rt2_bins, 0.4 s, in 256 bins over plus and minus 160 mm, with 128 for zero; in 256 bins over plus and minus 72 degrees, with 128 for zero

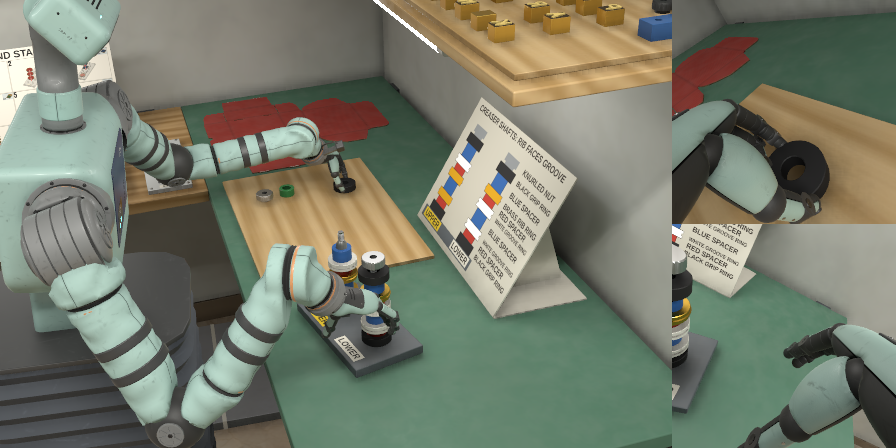R 440 -220 967, 0 34 -94, 100 0 0, 81, tips 13 -10 103, 18 89 104, 3 90 105. L 530 558 827, 36 -11 -93, -28 -96 0, 30, tips 13 -10 104, 13 -69 105, 5 -37 60. Base. Camera 293 -1304 1765, 10 87 -49, 99 -15 -6

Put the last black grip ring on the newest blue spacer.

0 128 128 128 128 128 128 0 128 128 128 128 128 128 128 128 128 128 109 164 128 128 123 207 128 125 128 128 131 128 128 128 126 128 128 128
